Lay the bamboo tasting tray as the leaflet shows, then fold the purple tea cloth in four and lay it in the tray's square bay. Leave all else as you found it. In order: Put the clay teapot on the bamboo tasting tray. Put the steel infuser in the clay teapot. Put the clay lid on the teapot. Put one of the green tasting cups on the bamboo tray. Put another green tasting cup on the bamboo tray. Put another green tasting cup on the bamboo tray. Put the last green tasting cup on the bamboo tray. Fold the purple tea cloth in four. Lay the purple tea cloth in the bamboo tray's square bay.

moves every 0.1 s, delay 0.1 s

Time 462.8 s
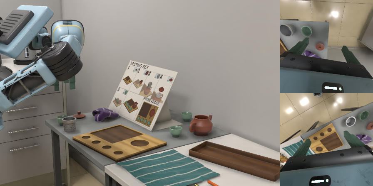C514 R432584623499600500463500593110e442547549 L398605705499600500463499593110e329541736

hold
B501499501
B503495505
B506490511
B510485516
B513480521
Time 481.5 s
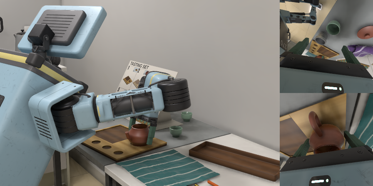C514 R500637614480597483561499421110e528574549 L414616678526586456563519575110e327600709

L513498479507522496500e530492510
L511499481507520497500e529491508
L510498483507518497500e527489506
L508498484507517497500e524488505
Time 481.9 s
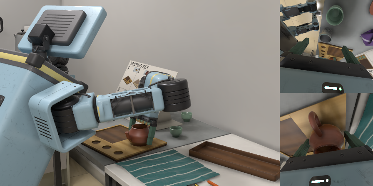C514 R500637614480597484561499421110e528574549 L419615669517589458584508553110e340598713

L506499486507516498500e522487504
L505499488506514499500e520488503
L504499491505512499500e518488501
L503500492505510500500e513490502
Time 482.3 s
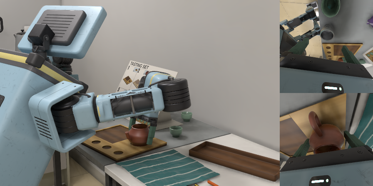C514 R500637614480597484561499421110e528574549 L422615664511593464594502533110e349592715

L502500494505508500500e512491501
L501500495504507500500e508493501
L501500497502505500500e506494500
L501500498501503500500
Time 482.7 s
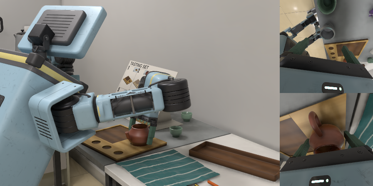C514 R500637614480597484561499421110e528574549 L422615661507595469598500521110e355588716

hold
hold
R500493500 L500508499
R500485500 L500517498
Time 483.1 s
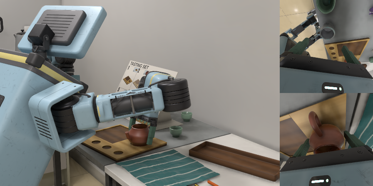C514 R500637614480597483561499421110e528574549 L423615661506595470598500520110e356587716

R500474500 L501527497
R500465500 L501532497
R501461499 L500530498
R504463497500500500496 L500522499500500500460
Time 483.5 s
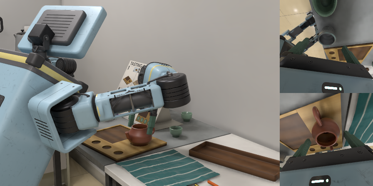C514 R500625614480597484561499421110e528570548 L423627660506595469598500520110e355593715

R513472492 L500511500501500500460
R523481487500500500491e499495483 L500504500501500500460
R533490480e499498478 L500500499500500500460
R541494476500500500494 L500498500500500500471
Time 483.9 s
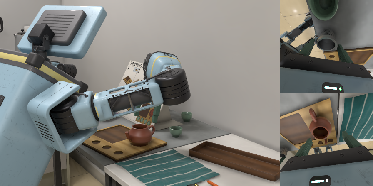C514 R507614610480597484561500421100e527566543 L423631660506595470598500520069e354596715

R545496474 L501492500
R546495473499500500494 L502486499e503490501
R546496473 L506478497500499500500e509486501
R546496473500500500494 L511474493499498500500e516485501
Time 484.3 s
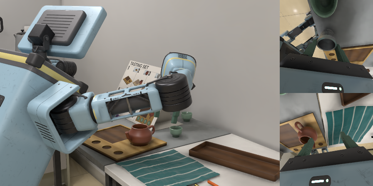C514 R526612599479597484561500421088e527568533 L423627659506595470598500520062e355594715

R547496473 L523476486499496500500
R546496473500500499496 L534480480500493500500
R542497476 L542485475500492500500
R536497480 L546489473499491500500
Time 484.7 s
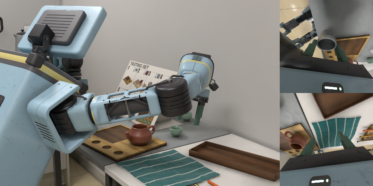C514 R546610587480597484561500421078e526570527 L434617653508595471596500527062e368588715

R526497485 L548491472499491500500
R517498490 L548490472500491500500e551485480
R508499495 L548490472500490500500e546482478
R502500499499500500497 L548490472500490499500
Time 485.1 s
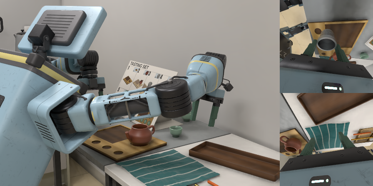C514 R556609582480597484561500421078e526571527 L455613641512595472592501540062e391584708

L548490472500491499500
R500501501500500500500 L549490472500491499500
L549489473500491500500
L548490473500491500500
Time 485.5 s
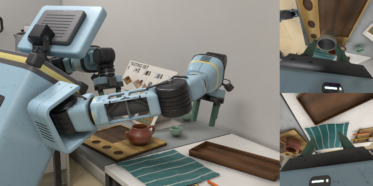C514 R556609582480597484561500421075e526571527 L475609629516595474585500552062e409578696

L547490473500491499500e532487462
Re500500500 L544491475500491499500e527487462
L536493480500492499500e521491467
L528497485499494499500e517496473
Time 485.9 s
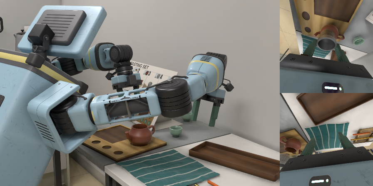C514 R556609582480597484561500421075e526570527 L494605617519595476578500563062e424572679

R500499500 L517502492e510502485
L508508497500499500500e505508494
L503506499
hold
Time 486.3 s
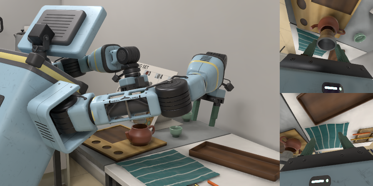C514 R556609582480597484561500421075e526570527 L501607614520595477575500566062e429573671

L500500500
hold
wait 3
L500507499
L501515499
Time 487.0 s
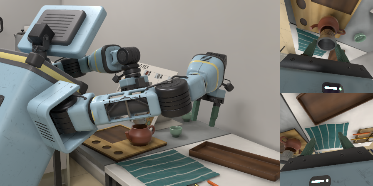C514 R556609582480597484561500421075e526570527 L501607614520595477575500566062e429573671

L501522499
L500525499
L500523500
L500519500
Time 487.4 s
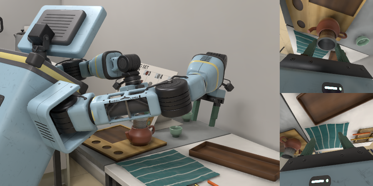C514 R556609582480597484561500421075e526570527 L501615613520595477575500566062e429578672

L500514500
L500509500500499500516
L500504500
hold
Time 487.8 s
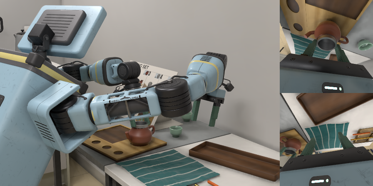C514 R556609582480597484561500421075e526570527 L501621613520595477575500566065e429582673

hold
hold
hold
L500492500
L499484500
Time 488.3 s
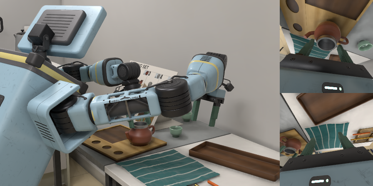C514 R556609582480597484561500421075e526570527 L501621613520595477575500567078e429582673

L497478503
L493477509500500500497e492485509
L485484519500498500500
L478495529500497500495
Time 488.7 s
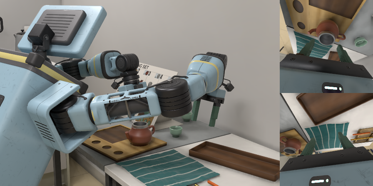C514 R556609582480597484561500421075e526570527 L499612616521595477574500567075e428578674

L471503538500497500500
L467506543500496500497
L464507545500495500500e460506542
L464507545500496501495
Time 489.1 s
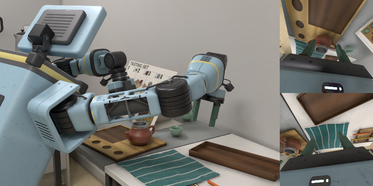C514 R556609582480597484561500421075e526570527 L486614632523595478570499571067e417579689

L464506545500496501500
L465506545500496501496
L465507546500495501500e453507527
L465507545500496500495e450505524
